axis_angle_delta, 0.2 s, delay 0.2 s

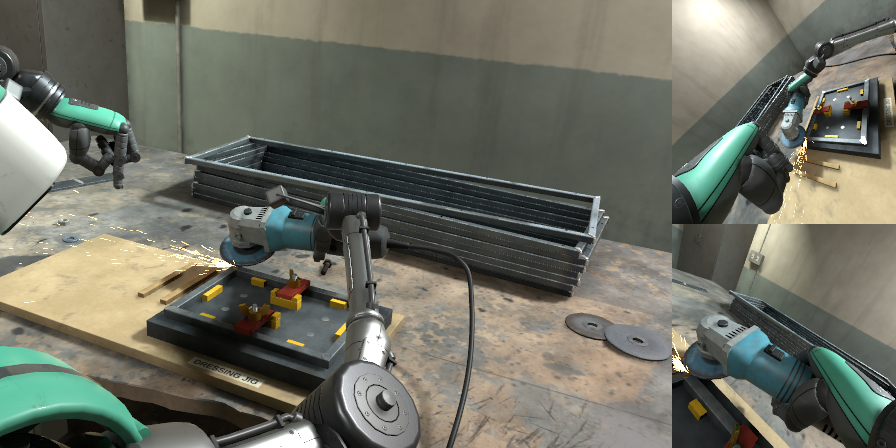R 775 53 99, 23 38 -89, 79 47 40, 18, tips 17 30 121, 20 70 123, 4 58 121, -12 64 120, -26 69 109. L 560 278 205, 19 -14 -97, -79 56 -24, 0, tips 21 -44 80, 18 -45 124, 6 -44 74, -10 -40 66, -23 -38 60. Base. Camera 6 -509 500, 77 53 -35, 59 -80 7

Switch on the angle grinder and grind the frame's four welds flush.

right position: -0.1 0.0 0.4; rotation: 0.75 -0.62 0.24 0.4; gripper: 0.4; thumb: 0.1 3.2 -1.3; index: 0.0 -2.0 -0.5; middle: 0.0 0.1 0.0; ring: 0.0 0.0 0.0; little: 0.0 -0.2 0.0
left position: -0.1 0.0 0.1; rotation: 0.07 -1.00 0.01 0.1; thumb: 0.0 0.0 0.0; index: -0.1 -0.2 0.0; middle: 0.0 0.0 0.0; ring: 0.0 0.0 0.0; little: 0.0 0.0 0.0
base: 0.0 0.0 0.0
